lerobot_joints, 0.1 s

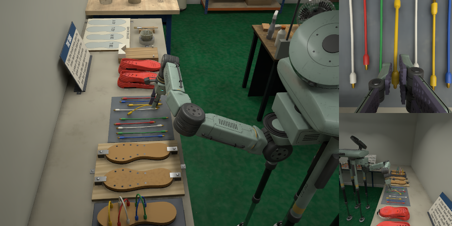R joints -1 110 89 91 -93 -90 91, 670 -391 74, 30 0 -96, -2 -100 0, 11. Torso joints 608. Base. Camera 736 752 1027, -9 -74 -66, -99 10 3
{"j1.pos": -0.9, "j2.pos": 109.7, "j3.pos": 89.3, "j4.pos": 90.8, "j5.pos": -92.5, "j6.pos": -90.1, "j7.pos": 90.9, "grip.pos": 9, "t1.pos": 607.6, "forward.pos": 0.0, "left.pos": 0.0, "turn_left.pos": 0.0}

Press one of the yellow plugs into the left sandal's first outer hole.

{"j1.pos": -5.6, "j2.pos": 110.3, "j3.pos": 86.6, "j4.pos": 104.7, "j5.pos": -74.3, "j6.pos": -93.5, "j7.pos": 81.9, "grip.pos": 0, "t1.pos": 607.8, "forward.pos": 0.0, "left.pos": -0.1, "turn_left.pos": 0.0}
